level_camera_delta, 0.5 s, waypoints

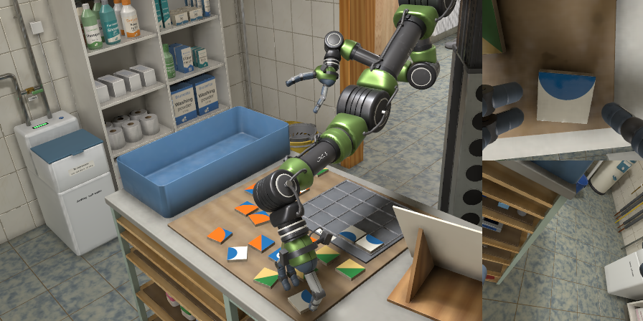R 159 737 1819, -79 50 -34, -60 -58 55, 126, tips 0 -75 146, 12 74 147, -12 74 147. L 50 784 826, 1 100 -1, 48 -2 -88, 63, tips 0 41 139, 12 -40 140, -12 -39 140. Base. Camera 815, -5 48 88, 100 10 0

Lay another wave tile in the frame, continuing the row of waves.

R500500500t500500500i500500500m500500500 L502518499500500500468t500483490i500517491m500516491 B500500500
